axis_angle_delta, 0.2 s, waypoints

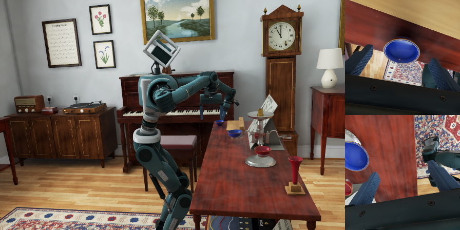R 301 -378 246, 0 0 -100, -99 14 0, 89. L 508 355 69, -34 5 -94, -15 -99 1, 104. Base. Camera 50 -1879 592, 3 98 -21, 100 -4 -6

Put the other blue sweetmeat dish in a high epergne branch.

right position: 0.0 0.0 0.0
left position: -1.4 0.2 -2.0; rotation: -0.48 0.86 -0.19 0.1
base: 0.0 0.0 0.0
